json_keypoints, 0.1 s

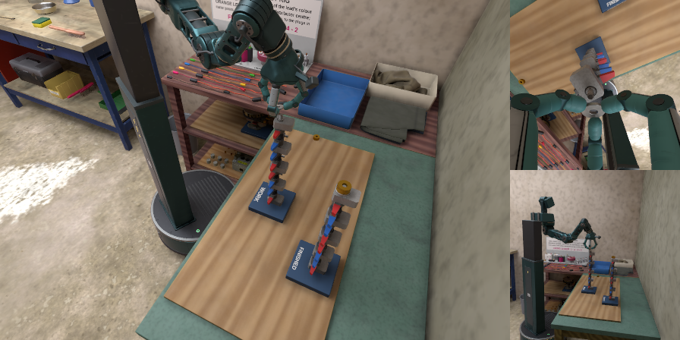R 96 -575 409, -1 1 -100, -92 40 1, 23, tips 0 -21 136, 15 9 136, -17 10 137. Base. Camera -300 -1049 842, 39 56 -73, 83 -56 2
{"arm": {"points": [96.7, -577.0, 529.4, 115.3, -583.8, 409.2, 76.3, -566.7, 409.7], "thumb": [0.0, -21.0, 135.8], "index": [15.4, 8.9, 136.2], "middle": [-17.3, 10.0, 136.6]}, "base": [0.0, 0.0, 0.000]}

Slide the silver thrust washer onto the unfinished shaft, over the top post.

{"arm": {"points": [97.6, -580.0, 529.4, 109.7, -583.0, 409.2, 84.3, -571.9, 409.6], "thumb": [0.0, -18.8, 134.8], "index": [11.0, 6.6, 134.3], "middle": [-11.4, 7.0, 132.8]}}
